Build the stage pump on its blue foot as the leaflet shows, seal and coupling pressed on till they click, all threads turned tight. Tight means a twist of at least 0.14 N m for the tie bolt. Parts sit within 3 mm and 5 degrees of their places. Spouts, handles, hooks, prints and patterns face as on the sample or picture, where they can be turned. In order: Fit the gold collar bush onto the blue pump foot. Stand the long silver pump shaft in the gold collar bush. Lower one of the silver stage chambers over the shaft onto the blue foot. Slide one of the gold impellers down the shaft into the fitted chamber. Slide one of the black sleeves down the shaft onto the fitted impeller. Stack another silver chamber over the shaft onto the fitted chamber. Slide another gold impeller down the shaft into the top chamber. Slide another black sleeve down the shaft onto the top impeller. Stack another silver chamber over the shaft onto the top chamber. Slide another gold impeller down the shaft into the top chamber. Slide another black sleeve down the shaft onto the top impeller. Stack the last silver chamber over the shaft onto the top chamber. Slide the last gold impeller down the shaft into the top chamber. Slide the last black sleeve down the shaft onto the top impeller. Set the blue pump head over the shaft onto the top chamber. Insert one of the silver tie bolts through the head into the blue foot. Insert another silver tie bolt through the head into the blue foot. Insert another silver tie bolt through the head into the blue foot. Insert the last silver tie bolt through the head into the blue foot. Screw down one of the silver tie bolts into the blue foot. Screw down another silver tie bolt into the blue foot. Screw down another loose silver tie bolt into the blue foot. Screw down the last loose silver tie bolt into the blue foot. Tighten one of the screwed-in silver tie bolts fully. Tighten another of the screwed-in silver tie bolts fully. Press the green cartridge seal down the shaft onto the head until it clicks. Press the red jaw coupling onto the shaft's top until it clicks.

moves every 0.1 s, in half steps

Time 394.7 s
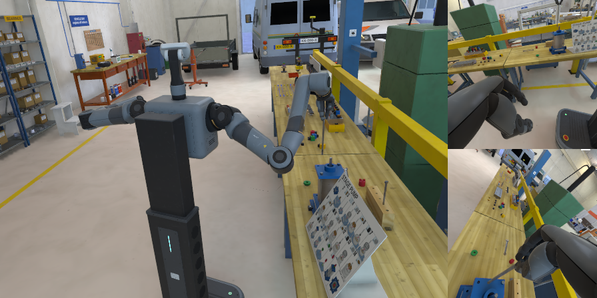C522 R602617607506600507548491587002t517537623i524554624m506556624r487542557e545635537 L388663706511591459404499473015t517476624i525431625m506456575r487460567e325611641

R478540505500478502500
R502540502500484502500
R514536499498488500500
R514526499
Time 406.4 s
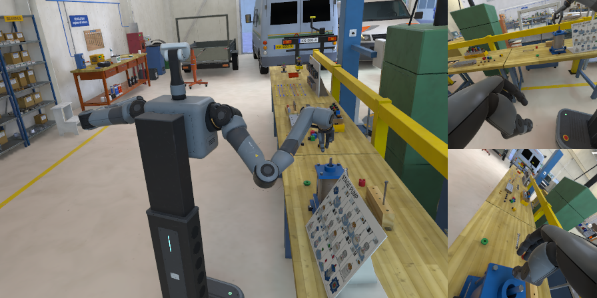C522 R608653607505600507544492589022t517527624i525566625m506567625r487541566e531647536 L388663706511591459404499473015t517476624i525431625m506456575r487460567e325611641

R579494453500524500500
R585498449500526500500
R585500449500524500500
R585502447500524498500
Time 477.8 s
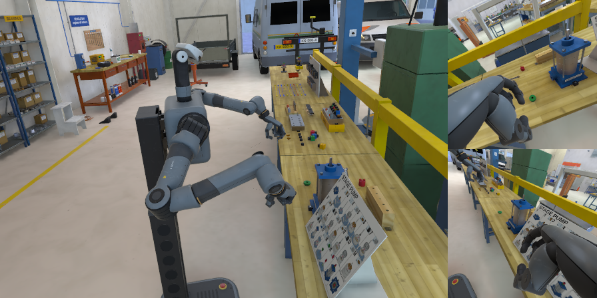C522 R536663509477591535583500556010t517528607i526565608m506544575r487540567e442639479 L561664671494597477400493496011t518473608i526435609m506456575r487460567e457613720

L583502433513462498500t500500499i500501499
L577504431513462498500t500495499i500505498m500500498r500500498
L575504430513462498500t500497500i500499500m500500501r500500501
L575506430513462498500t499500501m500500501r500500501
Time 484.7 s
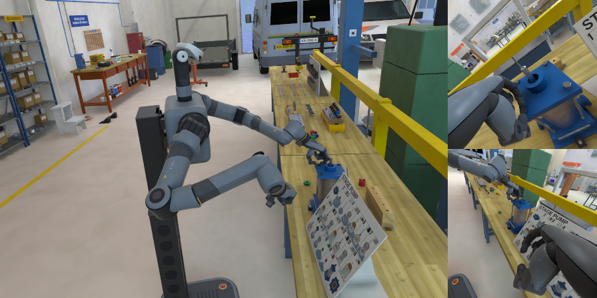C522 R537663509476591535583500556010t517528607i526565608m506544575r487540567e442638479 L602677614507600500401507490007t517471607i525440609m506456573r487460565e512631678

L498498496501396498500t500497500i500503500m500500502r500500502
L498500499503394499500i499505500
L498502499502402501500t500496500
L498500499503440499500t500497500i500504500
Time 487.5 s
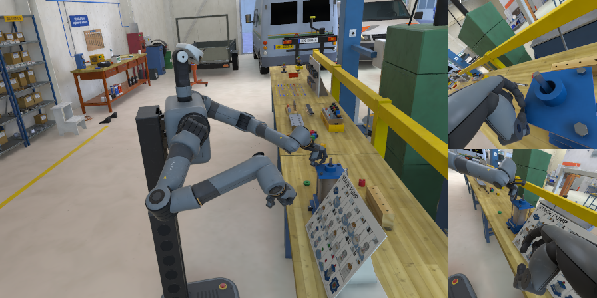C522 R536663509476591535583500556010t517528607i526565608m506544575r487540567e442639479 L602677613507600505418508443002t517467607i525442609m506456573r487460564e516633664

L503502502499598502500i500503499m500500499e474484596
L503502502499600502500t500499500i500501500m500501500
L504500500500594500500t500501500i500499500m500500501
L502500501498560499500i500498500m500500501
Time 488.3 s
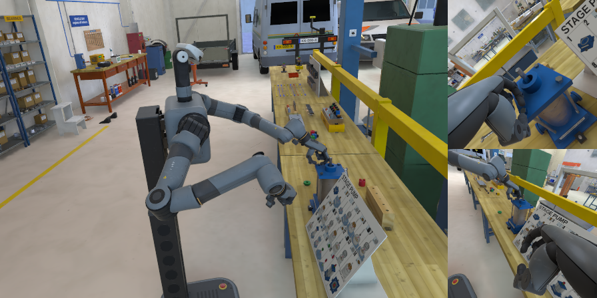C522 R537663509476591535583500556010t517528607i526565608m506544575r487540567e442639479 L603677613508600499403508521006t517470607i525439609m506456573r487460564e511628683

hold
L500500500500492500500m500500502
L498500499500456500500e507512476
L498500499500416500500
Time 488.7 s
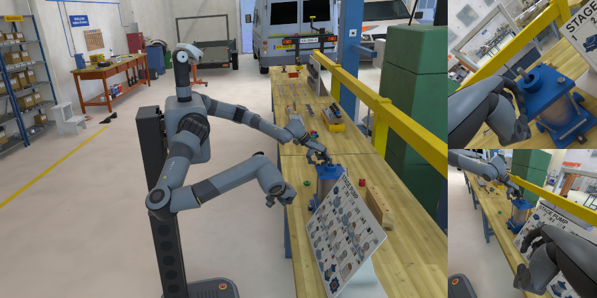C522 R537663509476591535583500556010t517528607i526565608m506544575r487540567e442639479 L602677613508600500401508508010t517472607i526436609m506456575r487460566e511629681

L497500498500398500500
L496498495501394498500t500498500i500502500e529516403
L498500496501394498500t500496500i499505500
L500500500501402498500
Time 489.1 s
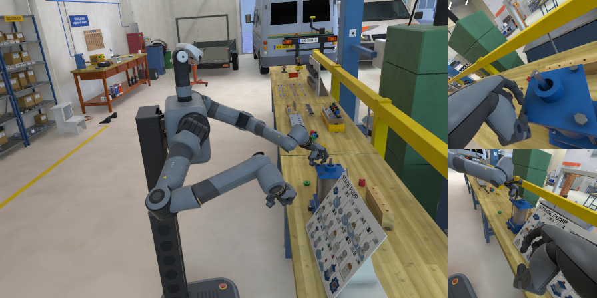C522 R536663509477591535583500556010t517528607i526565608m506544575r487540567e442638479 L602677613506600504422507437007t517471607i525438609m506456575r487460566e517633662

L497502501502442501500t500497500i499505500
L497500501i499505500
L498500503502502501500t500498500
L499500502500514500500t500498500i500499500
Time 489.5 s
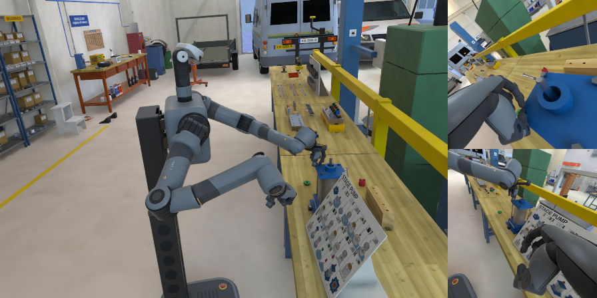C522 R537663509476591535583500556010t517528607i526565608m506544575r487540567e442638479 L602677613505600506440508421002t517468607i525443609m506456575r487460566e518633653

L501500503500546500500t501498499i500504498e492500558
L503500502500578500500m500500498r500500499
L502502504500594500500t500497499i499505498
L502502504500600500500t500497499i500503499e475484599
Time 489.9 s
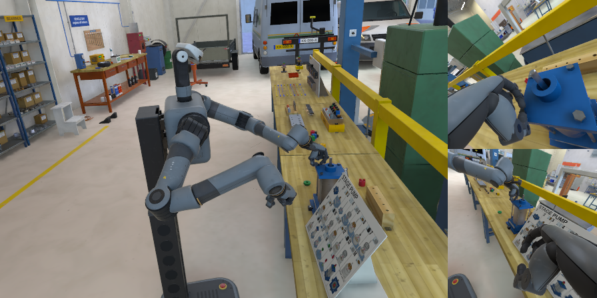C522 R536663509476591535583500556010t517528607i526565608m506544575r487540567e442638479 L602677613507600504410508458002t518468607i525444609m506456574r487460566e515633669

L502502504500600500500t500499500i500500499m500500501
L503502502498594499500t499500500i500498500r500500501
L502500501497560501500t500502500i500497500
L499498502498518499500t500503500m500500501
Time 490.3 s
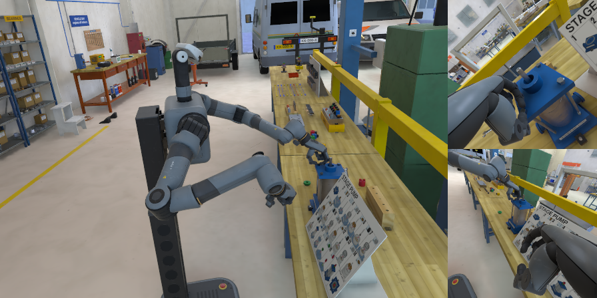C522 R536663509477591535583500556010t517528607i526565608m506544575r487540567e442639479 L603677613508600499402508518002t518468607i525442609m506456574r487460566e511628683

L497498501500462500500t500504500i500497500e506510482
L496500500500418500500t500504500i501494500
L496498495500398500500t500502500
L498498496500394500500t500498500i500503500e529516403
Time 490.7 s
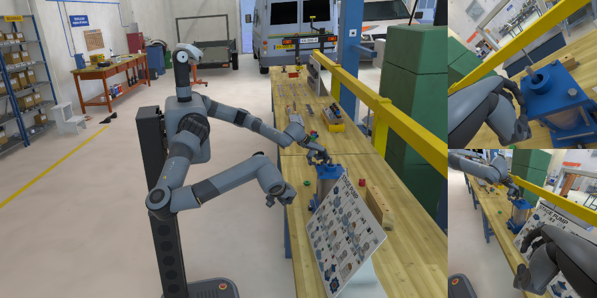C522 R536663509476591535583500556010t517528607i526565608m506544575r487540567e442639479 L602677613507600502404507472009t518472607i525437609m506456575r487460566e514633673

L498500499501394498500t500496500i500505500
L500502500503402499500
L498502499503440499500t500496500i500505500
L497500501503482499500
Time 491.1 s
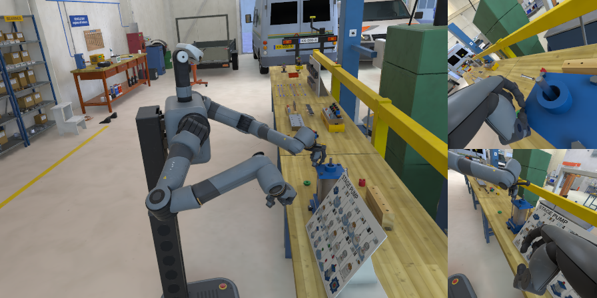C522 R537663509476591535583500556010t517528607i526565608m506544575r487540567e442639479 L602678613505600506440508420003t518468607i525442609m506456575r487460566e518633653

L498498503500502500500i500499500
L499500502500514500500t500502500i500501499
L501500503500546500500t500498499i500504498m500500499e493498556
L503500502500578500500m500500498r500500499
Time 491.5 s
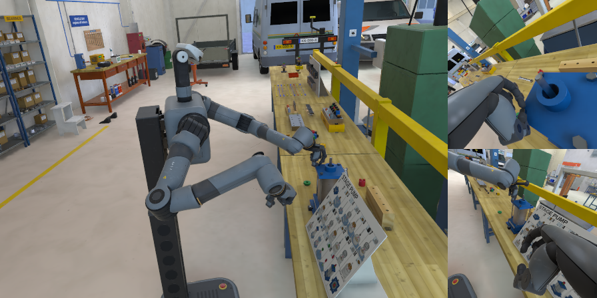C522 R536663509476591535583500556010t517528607i526565608m506544575r487540567e442639479 L602677613506600506429508430002t518468607i525443609m506456575r487460566e517633658

L502502501499596502500t500496499i500505498m500500497r500500498
L502502501499600502500t501497499i500504499m500500498e473486598
L502502501500600500500t500499500i500501500m500500501r500500501
L502502501500592500500t500501500i500499500m500500502
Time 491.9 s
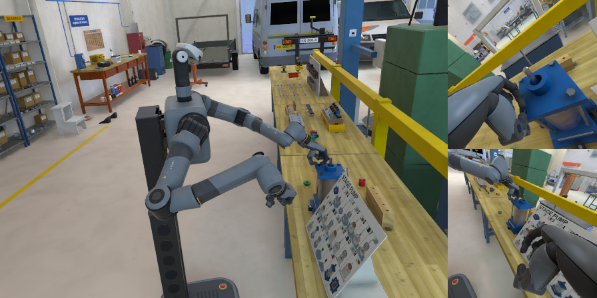C522 R536663509477591535583500556010t517528607i526565608m506544575r487540567e442639479 L603677613508600501400508494002t518468607i525444609m506456573r487460565e513630678

L502500501498560499500t500502500i500498500
L499498502498518499500t500503500i500497500
L497498501498464499500t500503500i500497500e506508482
L496500500500418500500t500504500i501494500
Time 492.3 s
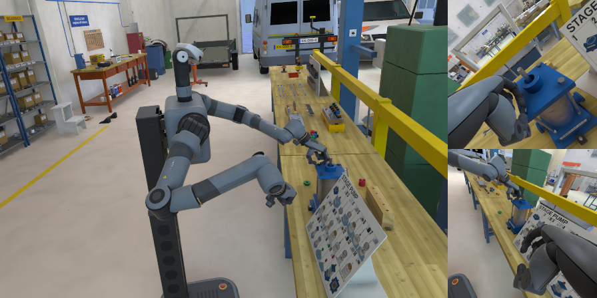C522 R537663509476591535583500556010t517528607i526565608m506544575r487540567e442638479 L603677613508600500401508508006t518471607i525441609m506456574r487460566e511629681

L497500498500398500500t500501500
L498498496500394500500t500497500i500504500m500500501e529518403
L499500497500394500500i500505500
L500500500503402499500t500496500
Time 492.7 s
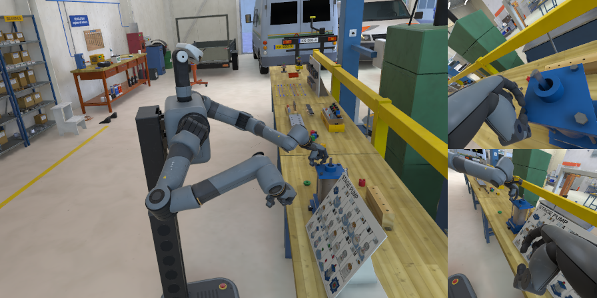C522 R536663509476591535583500556010t517528607i526565608m506544575r487540567e442638479 L602677613506600504422507438005t518470607i525441609m506456575r487460566e517634662

L497502501503440499500t500496500i500504499
Lt500502500i500501500
L498500503500502500500t500498499i500504498m500500499r500500499
L499500502500514500500t500498498i499505497m500500497r500500498
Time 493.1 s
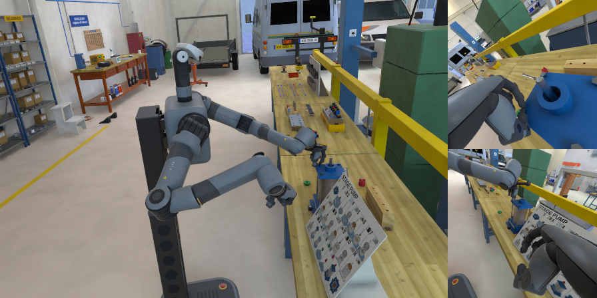C522 R537663509476591535583500556010t517528607i526565608m506544575r487540567e442638479 L602677613505600506440508421003t518469607i525443609m506456575r487460566e518633653

L502500501500546500500t500495498i499506497e493498556
L502500501500578500500m500500497r500500498
L502500501500596500500t501494498i499506497m500500498r500500498
L502500501500598500500t501495499i500505498r500500499e476482597
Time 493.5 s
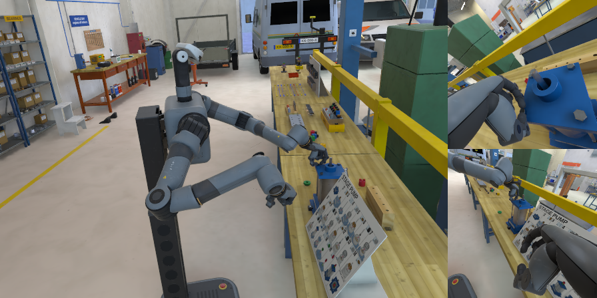C522 R537663509476591535583500556010t517528607i526565608m506544575r487540567e442638479 L603677613507600503409508458002t517468607i525444609m506456571r487460564e515633669

L502500501500600500500t501498499i500502499m500500501
L502500501500594500500t500501500i500499500r500500501
L502498501498560499500t500502500
L499498502498518499500t499503500i500498500r500500501
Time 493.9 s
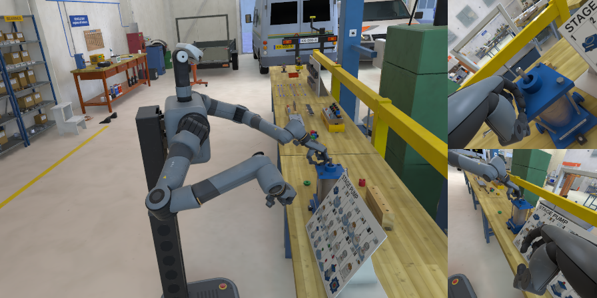C522 R536663509477591535583500556010t517528607i526565608m506544575r487540567e442639479 L603677613508600500402508516003t517469607i525443609m506456572r487460564e511628683

L497498501499462502500t500503500i501496500
L497498501499416502500t500504500i501494500e517522447
L497500498500396500500t500501500i500494500m500500501r500500501
L498500496501394498500t500498501i499503500m500500503r500500503
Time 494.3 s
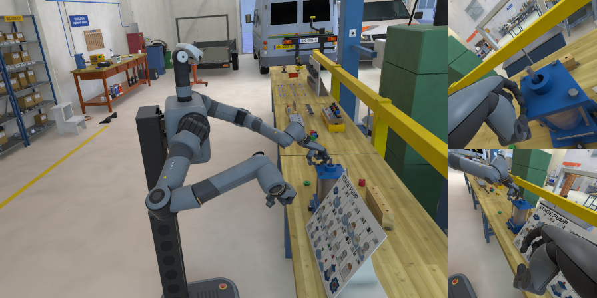C522 R536663509477591535583500556010t517528607i526565608m506544575r487540567e442639479 L602677613507600502404507471010t517473607i525437609m506456572r487460564e514632674

L499500497501394498500t500496501
L498500499503402499500t500496501e524496387
L497500501503440499500t500496500i499505500
L499498502503482499500t500497500i500503500
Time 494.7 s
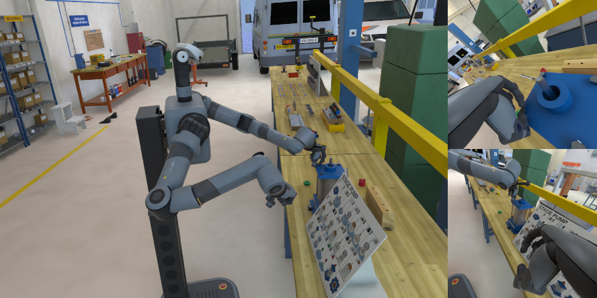C522 R537663509476591535583500556010t517528607i526565608m506544575r487540567e442638479 L602678613505600506440508420003t517468608i525442609m506456575r487460567e518633654

L499500502500502500500t500497500i500500499
L499500502500514500500t501493496i499508495m500500498r500500498
L501500503500546500500t503485491i499516489m500500497r500500497
L503500502500578500500t503480487i498521485
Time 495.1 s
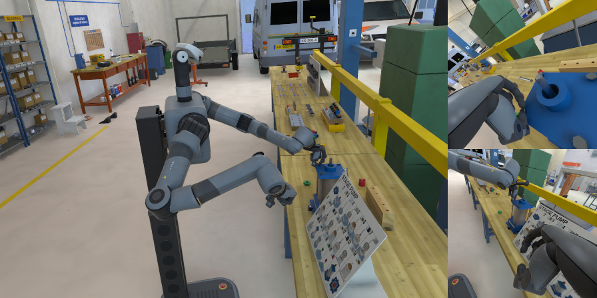C522 R537663509476591535583500556010t517528607i526565608m506544575r487540567e442638479 L602677613506600505429508430001t516467608i525443609m506456574r487460566e517633658

L503500502500596500500t504481488i498519486m500500497r500500497e477492603
L502500504500600500500t505484492i499515490
L501500503500600500500t504495498i500505498m500501500r500500501
L502500504500592500500t502501500i500499500m500500502e480470570
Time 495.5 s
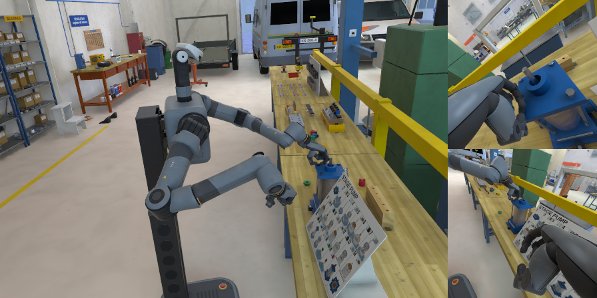C522 R536663509477591535583500556010t517528607i526565608m506544575r487540567e442638479 L603677613508600501401508494000t514467607i525444609m506456571r487460563e512631678

L501498503500560500500t501502500i500498500
L498498503500526500500t500503500i500497500
Lt500503500i500496500
Lt500505500i500493500
